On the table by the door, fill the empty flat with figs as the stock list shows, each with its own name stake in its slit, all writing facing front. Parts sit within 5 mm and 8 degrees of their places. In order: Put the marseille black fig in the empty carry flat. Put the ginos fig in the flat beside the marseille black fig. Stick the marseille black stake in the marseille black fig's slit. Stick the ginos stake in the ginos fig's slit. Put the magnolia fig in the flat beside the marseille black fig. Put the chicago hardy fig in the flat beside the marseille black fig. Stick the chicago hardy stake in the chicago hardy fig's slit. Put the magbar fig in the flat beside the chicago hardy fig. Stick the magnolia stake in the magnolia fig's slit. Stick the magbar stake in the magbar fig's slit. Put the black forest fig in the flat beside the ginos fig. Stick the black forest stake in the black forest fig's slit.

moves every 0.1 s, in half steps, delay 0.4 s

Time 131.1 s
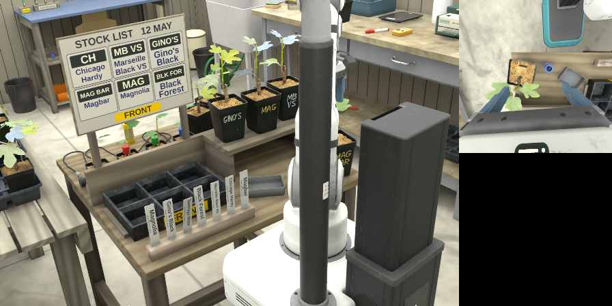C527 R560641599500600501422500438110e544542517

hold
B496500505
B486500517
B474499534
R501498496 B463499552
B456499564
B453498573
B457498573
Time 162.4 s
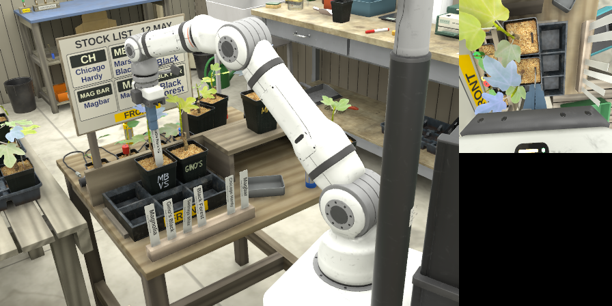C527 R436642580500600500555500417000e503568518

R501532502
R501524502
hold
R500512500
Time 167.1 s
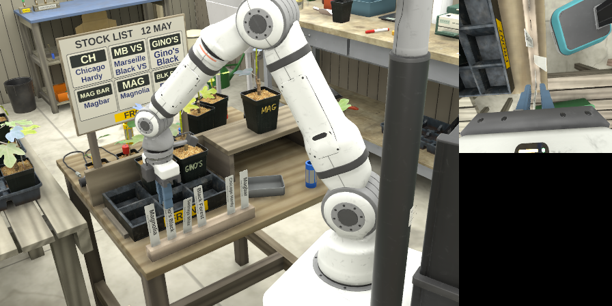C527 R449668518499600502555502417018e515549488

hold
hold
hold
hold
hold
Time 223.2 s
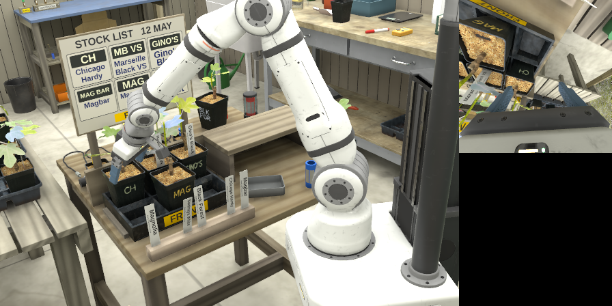C527 R423654543463587532452512413091e515546504

R561482493496464482464
R563482495498464480500
R563484495498464480500
R566484496498462480500
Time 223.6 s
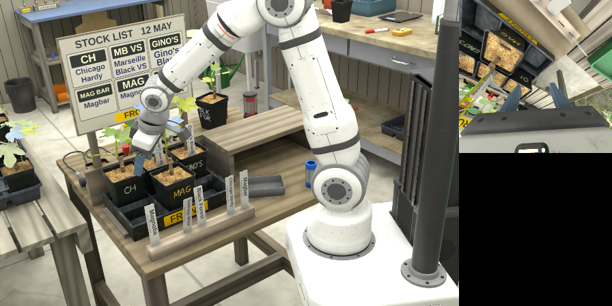C527 R435650540468592521478515404055e526543503

R567486500496462480500
R572486502496464480500
R576490503496464482500
R582492506498464482500
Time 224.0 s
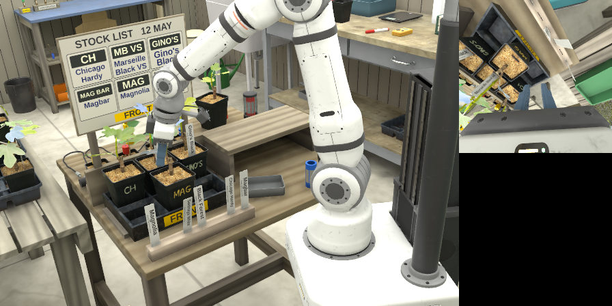C527 R447646539476596513504514401019e534541501

R587498508498464482500
R597514514498468482500
R600528519497472484500
R585546517499482490500
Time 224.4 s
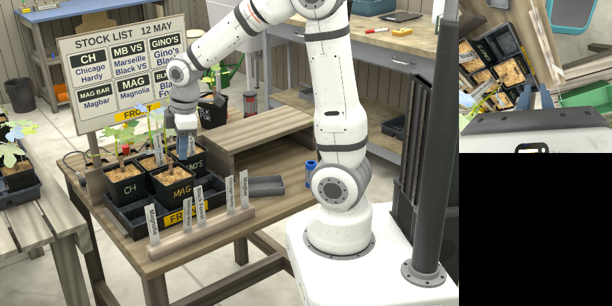C527 R462644539486599506531510405019e541539499

R559554513
R531552505
R513538502
R503520501
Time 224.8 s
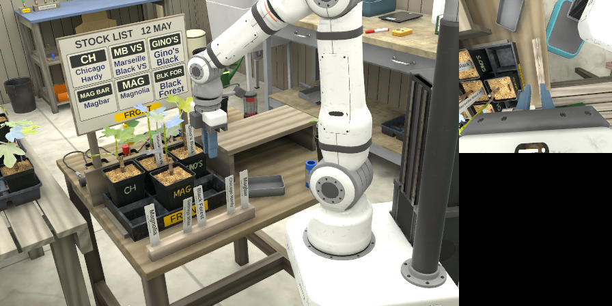C527 R480646542497600502552504415019e548539496

hold
hold
hold
R498510501
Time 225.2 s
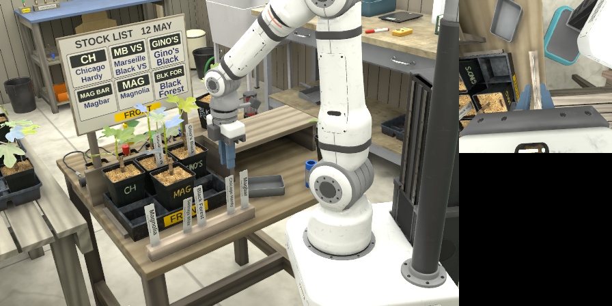C527 R489656544498600502555503417019e547539498

R496526501
R496544501
R496554501
R498550501
R498536501
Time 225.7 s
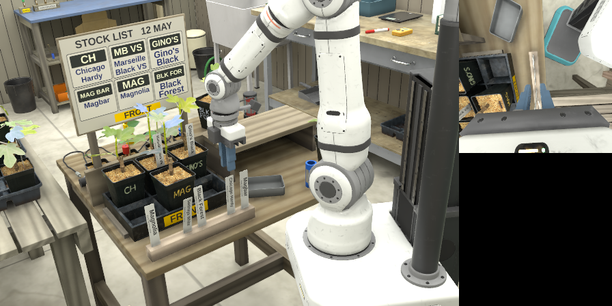C527 R489657544498600502555503417019e546539499

R500518500
hold
hold
R501500502500500500481
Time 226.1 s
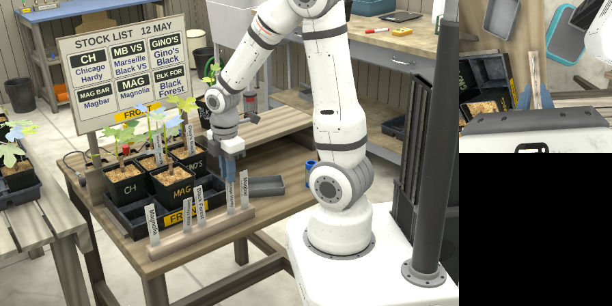C527 R488667544499600502555503416019e539540504

hold
R500500500
hold
hold
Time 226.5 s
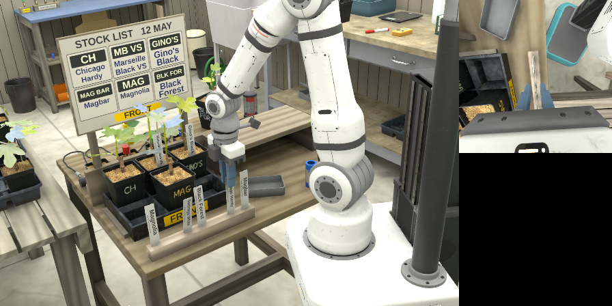C527 R488669544499600502555503417019e537541505

hold
hold
hold
R500486500
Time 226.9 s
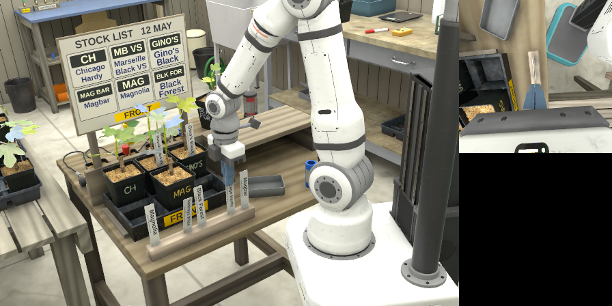C527 R488669544499600502555503417000e537541505

R500470500
R496446499
R485428498
R462412499
R439408500
R419414502
R408422502497500499500
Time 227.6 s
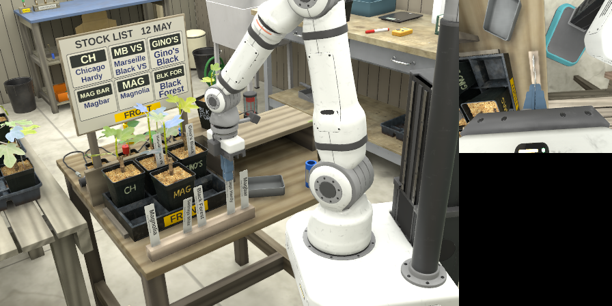C527 R488664544499600502555503416000e541540502

R403430503
R399434505
R396440508
R392446511498500501500
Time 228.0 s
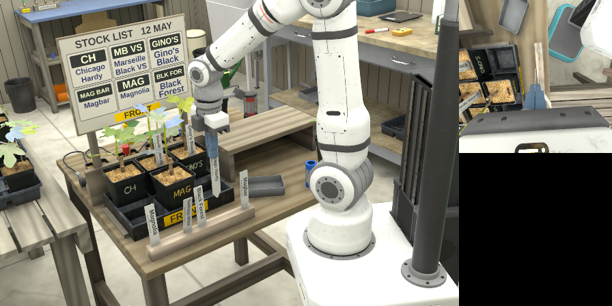C527 R477646544499600503555503416000e544539499

R390456516497500499500
R388464525
R388476537
R392490551498498501500
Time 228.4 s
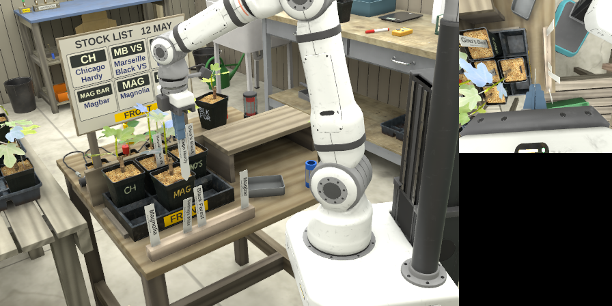C527 R457632545499600502555502416000e534541503

R403514564
R417534570
R440552563
R461560548
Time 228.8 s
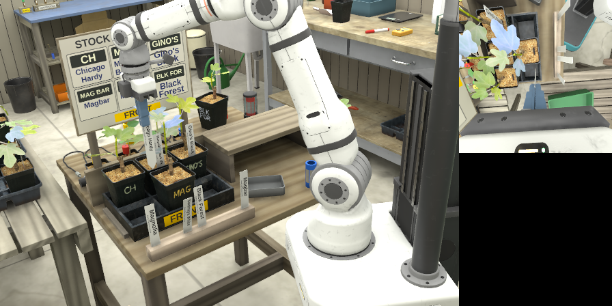C527 R435624549501600500555500416000e517547511

R479554526
R493538511
R501520502
hold
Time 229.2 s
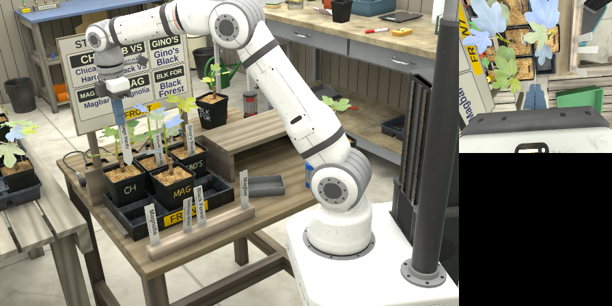C527 R417630562501600499556499417000e499558521

hold
hold
R500504500
R499512503500502500500
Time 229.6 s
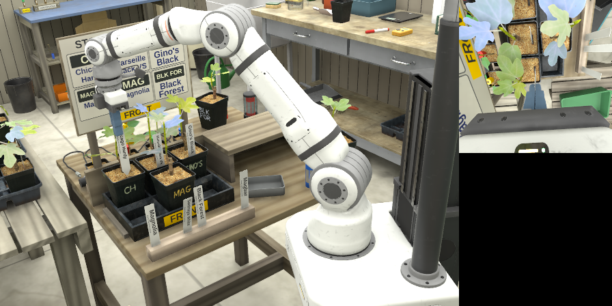C527 R415638565500600500556499417000e495562524

R499520503
R499524503
R500530500
R500538500
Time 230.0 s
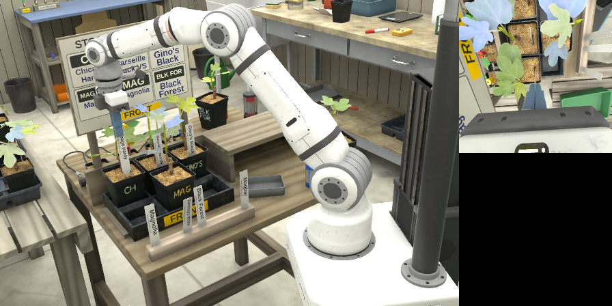C527 R415639565500600500556500417000e495562524

R500546500
R500548500
R500540500
R501532502
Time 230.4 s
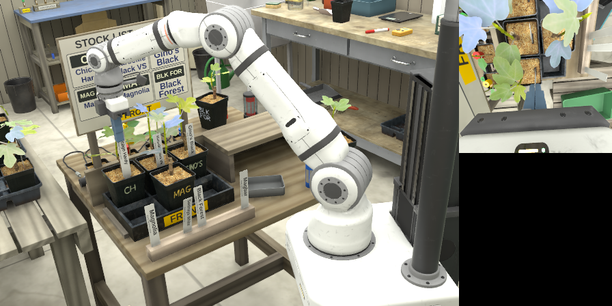C527 R415643565500600500555500416000e494563524

R501522502
hold
hold
R500504500
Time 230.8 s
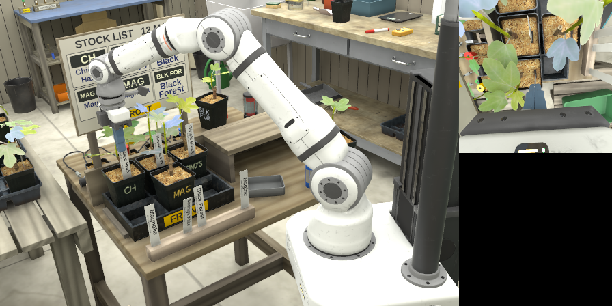C527 R414651565500600500555500416000e493564525

R500500500502500499514
hold
hold
R500500500500500500500
hold
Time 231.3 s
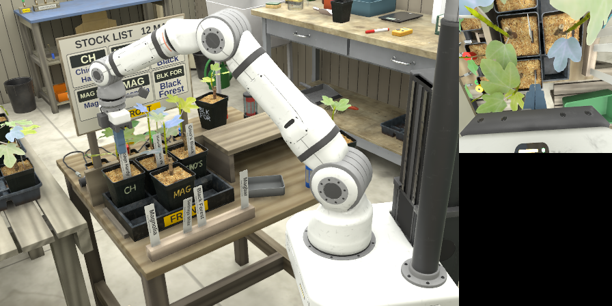C527 R414652565500600500555500416000e493565525

hold
hold
R501486502
R502470499
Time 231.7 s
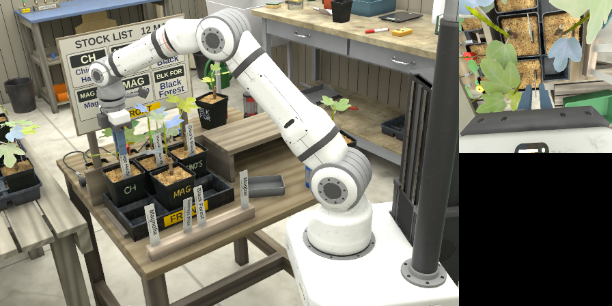C527 R414652565500600500555500416014e493564525

R508446498
R518428492
R538414486501506502500
R559410481501514504540
R581418483502522506540
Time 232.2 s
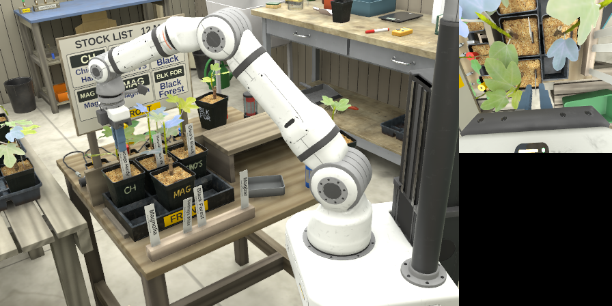C527 R415648565500600500555500416014e493564525

R597436488502528508540
R607458500503532510540
R612476511503536510540
R613492519503538510540
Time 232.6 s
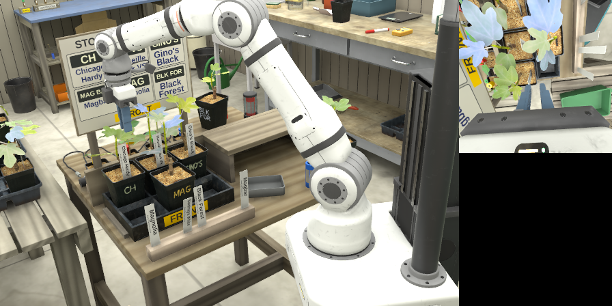C527 R423631563498600501550502413022e503556520

R610502522503538510540
R605506521504538511540
R601510523504540511539
R598512524503540510500
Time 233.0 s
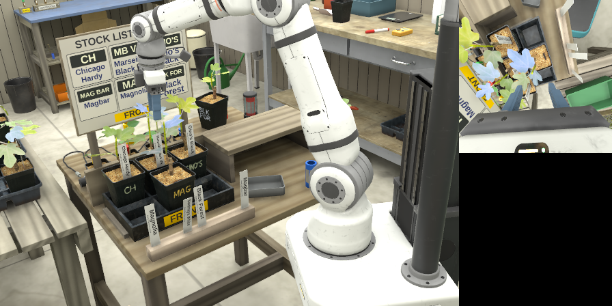C527 R445624563492600504528506404058e523545512

R593514523505540509500
R593512523505540509500
R593512521506540511500
R593512521504538511500
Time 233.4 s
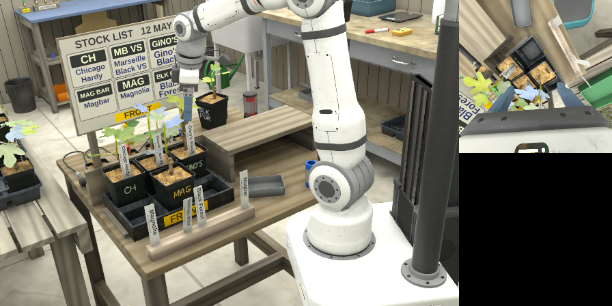C527 R466626568485598510500510400094e539540505

R592512519504538511500
R593512517503540510500
R595512516505540509500
R598514517506540511500
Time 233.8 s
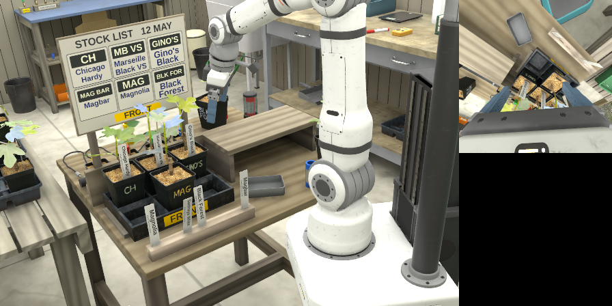C527 R484628573481597517472511405110e549539497

R598516519504540511500
R601520521503540510500
R602524524503538510500
R604530530506538511500
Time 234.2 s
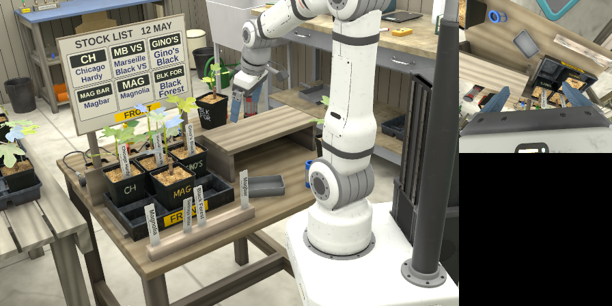C527 R503631576479595525447510416110e555539488

R608534535506538511500
R608540537503538510500
R607542540502534508500
R606546542502530508500
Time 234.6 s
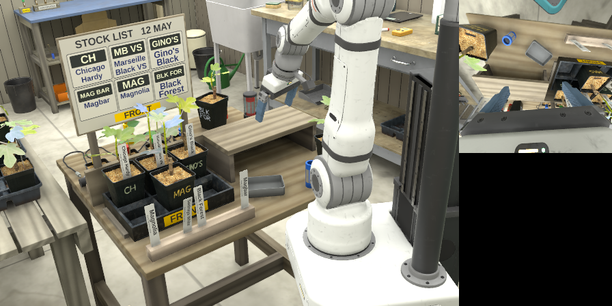C527 R524635581479592533425506434110e555540481

R604548545504526505500
R604552545503516503500
R598554545
R585554542500502500500
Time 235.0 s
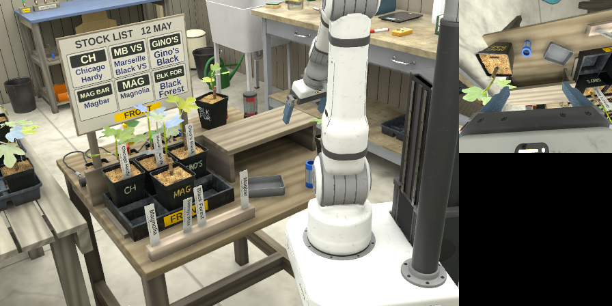C527 R545643588482590540411502455110e552539486

R565550538
R536542528
R515532520
R501518510
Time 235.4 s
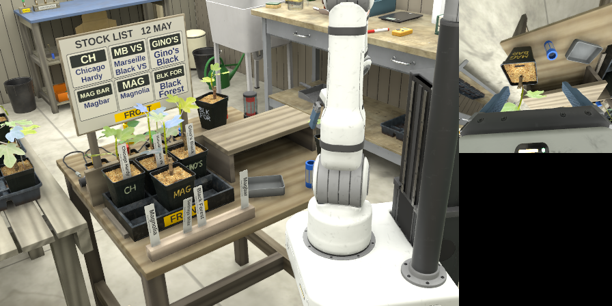C527 R565653597483589542407500464110e555539503

hold
hold
hold
hold
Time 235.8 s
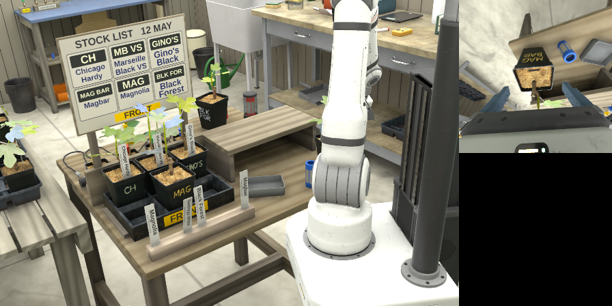C527 R572661602483589542407500464110e560542516

R497508505
R497518509
R497532518
R496542522
R493546523
R493544523
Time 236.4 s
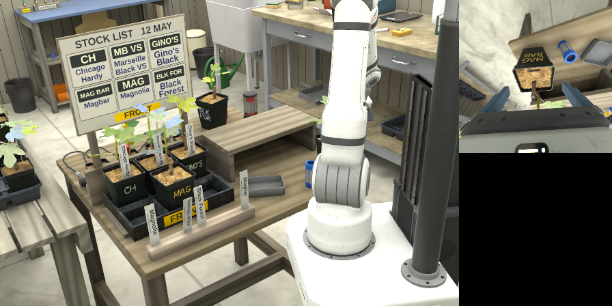C527 R572662602484589542407500464110e561542517

R493536517
R495526512
R497514505
R499504503
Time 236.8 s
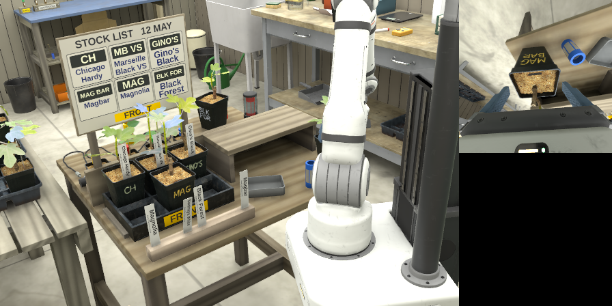C527 R571669606483589542407500464110e563545526

hold
R500498500500500500495
hold
R500500500500500500495
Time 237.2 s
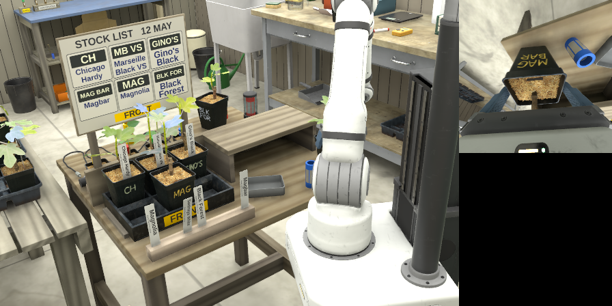C527 R570675609484589542407500464110e564547532

R500500500500500500495
hold
R500500500500500500495
hold
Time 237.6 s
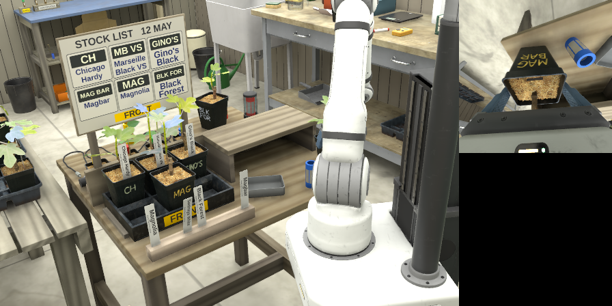C527 R570675609484589542407500464105e564547532

hold
hold
R500500500500500500495
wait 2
R500486500
R498472501
R496444499
R491418497
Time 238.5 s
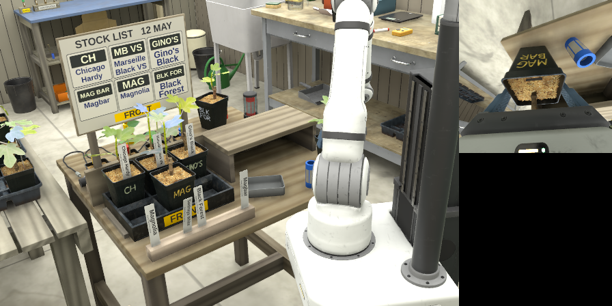C527 R570675609483589542407500464099e564547532

R482396495502498499500
R468388491
R446396481502498499500
R428410472502498499500
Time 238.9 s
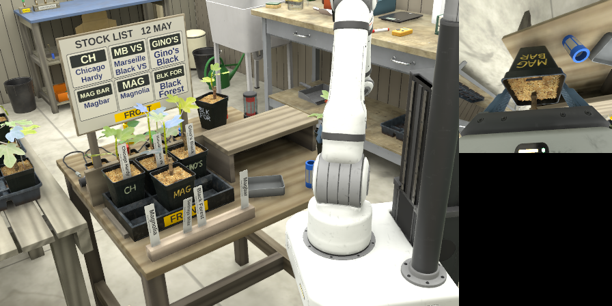C527 R569669609483589542407500464099e563546529

R410432461502496499500
R401450453
R395466447500494500500
R393476446500494500500
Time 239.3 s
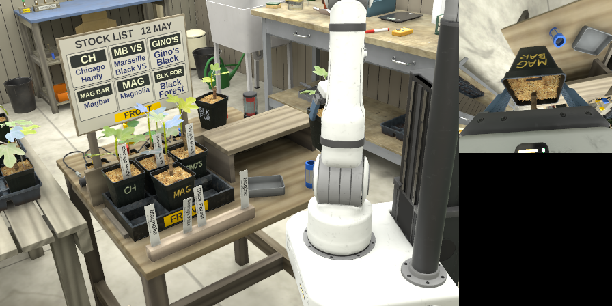C527 R561648606484589542407500463099e556540512

R393484446502494499500
R392486444502494499500
R393488441
R393488441500494500500
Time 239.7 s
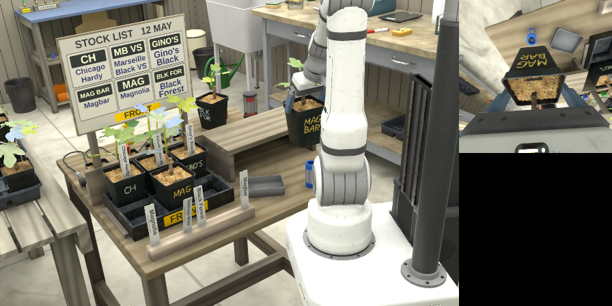C527 R542639597483589542408501460099e552539495

R393490441500494500500
R393490439500492500500
R395490439500494500500
R395488439502494499500
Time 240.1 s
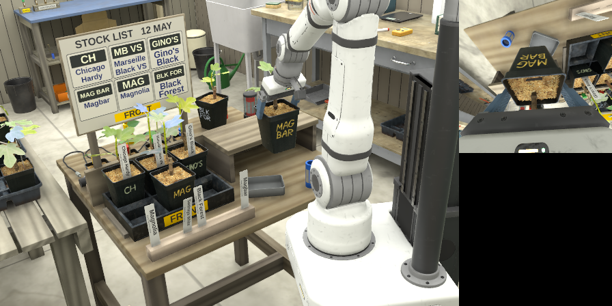C527 R521637586483589542410502458099e554539485

R394488437502494499500
R394488437500492500500
R394490437500494500500
R393490439500494500500
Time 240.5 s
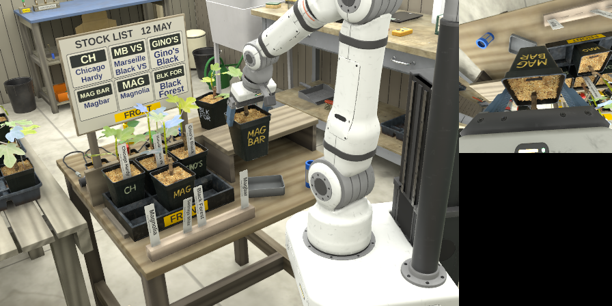C527 R500636574482589541411503454099e559539483

R392492438500494500500
R393494439500494500500
R392496442500494500500
R390498443500494500500
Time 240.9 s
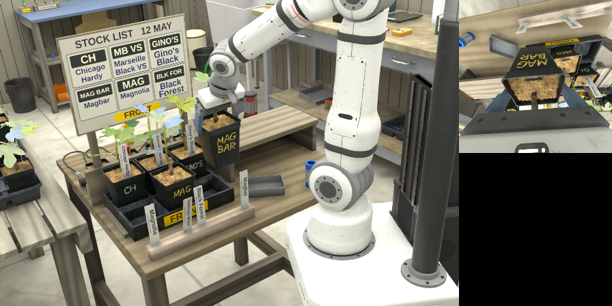C527 R479634561481589541413504451099e559539488

R389504447500494500500
R391514453
R394528469500496500500
R399544486
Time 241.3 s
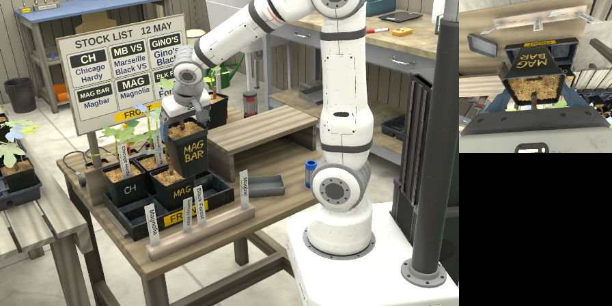C527 R458633549480589541415505447099e549539495

R418564513
R439580534500498500500
R463582543
R480574538
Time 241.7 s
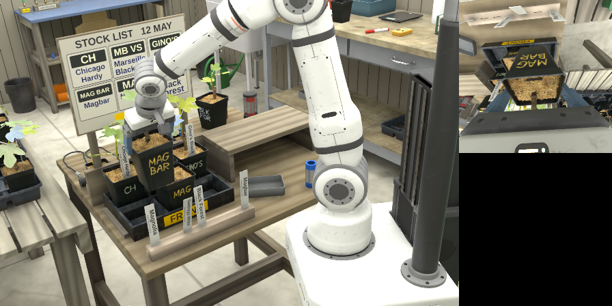C527 R437637541479589540416505445099e532541499

R493556523
R500538513
R501518504
R501506504
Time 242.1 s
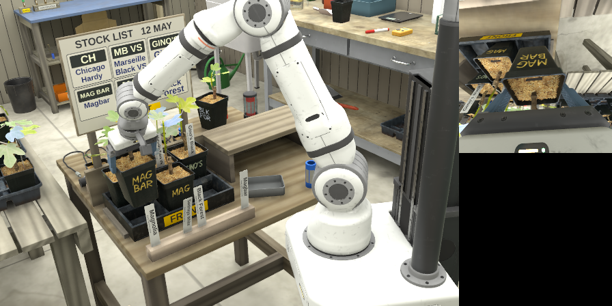C527 R425653547479589540417505445099e513547504

hold
hold
hold
R501508502
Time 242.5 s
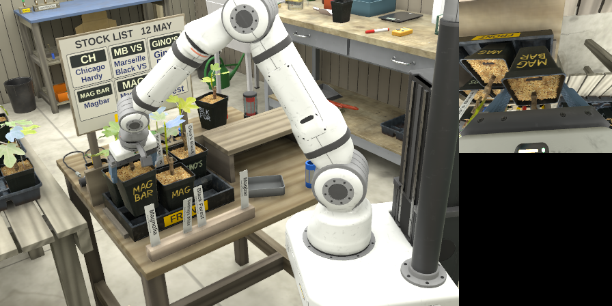C527 R424660549479589540417505445099e507550506

R499520503
R499534504
R499540504
R501540502
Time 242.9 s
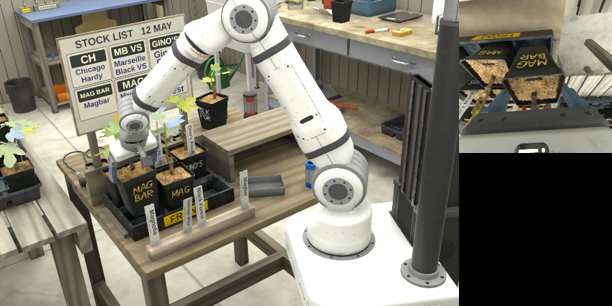C527 R424660549479589540417505445099e507550506

R501536502
R502528499
R503526501502500499510
R502514499503500501504
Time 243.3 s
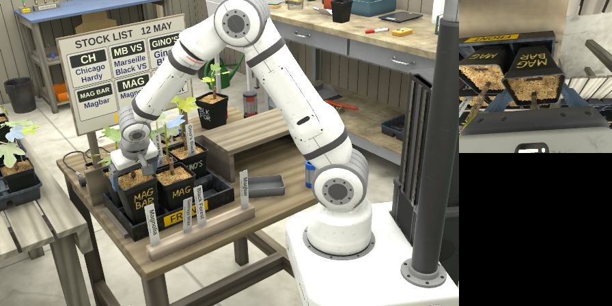C527 R424668550479589540417505444099e503552508

hold
hold
hold
hold
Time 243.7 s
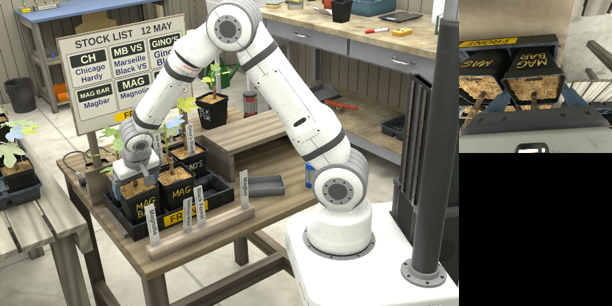C527 R424674550479589540417505444099e499555509

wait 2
R503488495
R505476490499498498500
R507466483499492496500
R509462481496482495500
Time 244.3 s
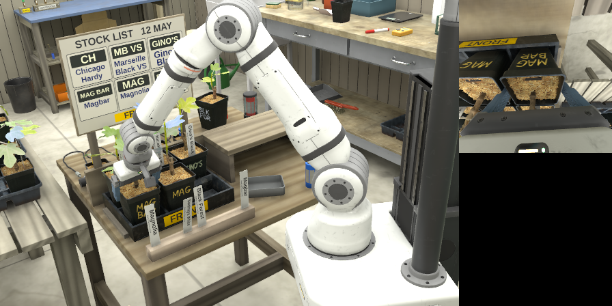C527 R424674550478589541417505445103e499555509

R510462480496474493500
R510464480495468491500
R512468479496464487500
R512470479496462487500
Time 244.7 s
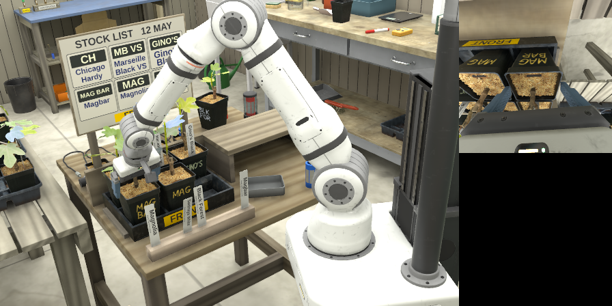C527 R425670548478589539419506442103e502553508

R512472479496462487500
R512474479494460487460
R510476480494460487460
R510476480494460487460
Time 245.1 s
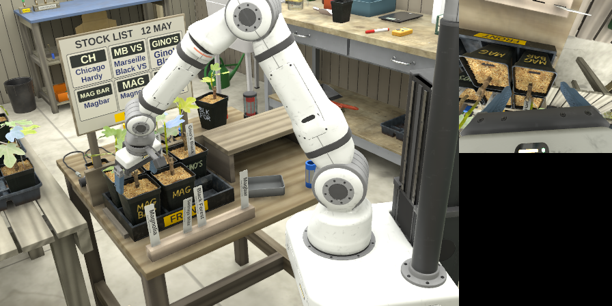C527 R427663543477592532435510425103e509549506

R510478480496462487500
R510478478496462487460
R510480478496460487460
R510480478494460487460
